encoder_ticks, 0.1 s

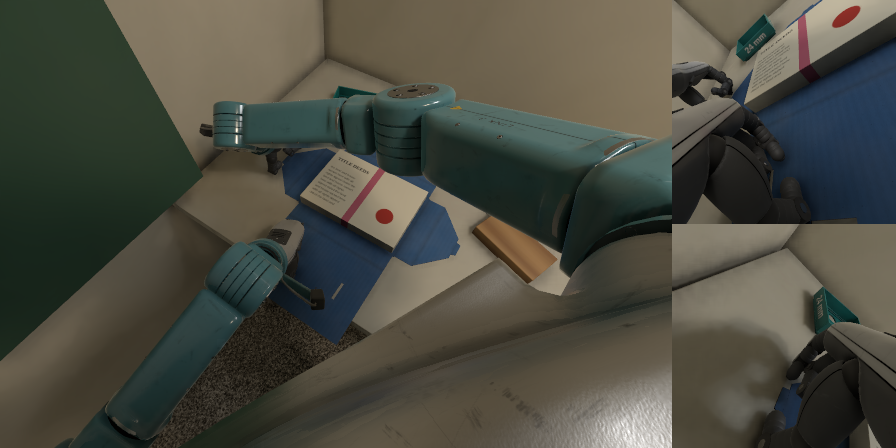R joints 70 8 -85 53 31 -90 114, 601 -176 -4, 2 -4 -100, 46 -89 4, 23, tips 16 20 106, 17 73 107, 6 44 74. L joints 29 6 -64 104 3 -73 32, 375 -86 -3, 3 -3 -100, -80 60 -5, 11, tips 17 -28 106, 18 -66 107, 6 -43 74. Torso joints 308. Base. Head -29 60. Camera 125 -32 547, 44 -25 -87, -49 -87 0
2843,2144,1082,2650,2397,1026,3349,23,16,20,106,17,73,107,6,44,74,2373,2118,1321,3233,2078,1217,2412,11,17,-28,106,18,-66,107,6,-43,74,308,0,0,2048,1713,2730

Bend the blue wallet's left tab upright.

2841,2141,1082,2641,2396,1033,3348,23,17,22,106,17,72,107,6,44,74,2370,2119,1320,3225,2074,1226,2413,12,18,-27,108,17,-66,107,6,-43,73,307,0,0,2048,1714,2730
